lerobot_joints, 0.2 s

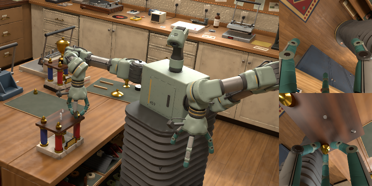R joints 95 65 -83 131 -122 120 -19, 358 -295 171, 0 0 -100, -71 -71 0, 32, tips 0 -24 146, 21 12 146, -21 12 146. L joints -2 130 12 122 -78 90 -84, 327 364 302, 0 0 -100, 0 -100 0, 142, tips 0 82 147, 71 -41 147, -71 -41 147. Torso joints 305. Base. Camera 1268 1001 1019, -65 -64 -41, -73 68 9
{"right_j1.pos": 94.9, "right_j2.pos": 65.2, "right_j3.pos": -82.9, "right_j4.pos": 131.4, "right_j5.pos": -122.2, "right_j6.pos": 120.2, "right_j7.pos": -19.0, "right_grip.pos": 23, "right_thumb_x.pos": 0.0, "right_thumb_y.pos": -24.2, "right_thumb_z.pos": 146.1, "right_index_x.pos": 20.7, "right_index_y.pos": 11.7, "right_index_z.pos": 146.2, "right_middle_x.pos": -20.9, "right_middle_y.pos": 12.5, "right_middle_z.pos": 146.3, "left_j1.pos": -2.4, "left_j2.pos": 130.2, "left_j3.pos": 12.0, "left_j4.pos": 122.3, "left_j5.pos": -77.8, "left_j6.pos": 90.3, "left_j7.pos": -84.1, "left_grip.pos": 100, "left_thumb_x.pos": 0.0, "left_thumb_y.pos": 82.0, "left_thumb_z.pos": 146.6, "left_index_x.pos": 71.1, "left_index_y.pos": -41.0, "left_index_z.pos": 146.5, "left_middle_x.pos": -71.1, "left_middle_y.pos": -41.0, "left_middle_z.pos": 146.5, "t1.pos": 305.5, "forward.pos": 0.0, "left.pos": 0.0, "turn_left.pos": 0.0}

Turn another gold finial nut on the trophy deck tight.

{"right_j1.pos": 98.7, "right_j2.pos": 65.4, "right_j3.pos": -87.7, "right_j4.pos": 131.5, "right_j5.pos": -120.1, "right_j6.pos": 117.0, "right_j7.pos": -57.1, "right_grip.pos": 23, "right_thumb_x.pos": 0.0, "right_thumb_y.pos": -23.5, "right_thumb_z.pos": 145.8, "right_index_x.pos": 20.2, "right_index_y.pos": 12.0, "right_index_z.pos": 146.1, "right_middle_x.pos": -21.3, "right_middle_y.pos": 12.1, "right_middle_z.pos": 146.1, "left_j1.pos": -2.4, "left_j2.pos": 130.2, "left_j3.pos": 12.0, "left_j4.pos": 122.2, "left_j5.pos": -77.8, "left_j6.pos": 90.3, "left_j7.pos": -84.2, "left_grip.pos": 100, "left_thumb_x.pos": 0.0, "left_thumb_y.pos": 82.0, "left_thumb_z.pos": 146.6, "left_index_x.pos": 71.1, "left_index_y.pos": -41.0, "left_index_z.pos": 146.5, "left_middle_x.pos": -71.1, "left_middle_y.pos": -41.0, "left_middle_z.pos": 146.5, "t1.pos": 305.5, "forward.pos": -0.1, "left.pos": 0.0, "turn_left.pos": 0.0}
